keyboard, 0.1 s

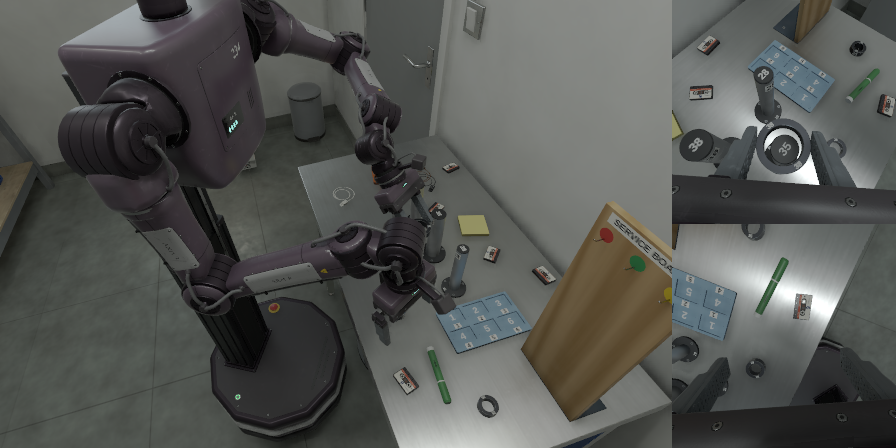R 85 647 378, 9 100 0, -74 7 -67, 110. L 145 644 610, 47 79 -40, -65 0 -76, 52. Base. Camera 843, -5 71 70, 100 7 0

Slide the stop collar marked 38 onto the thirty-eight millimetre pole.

L> d3 w3 e4 x10
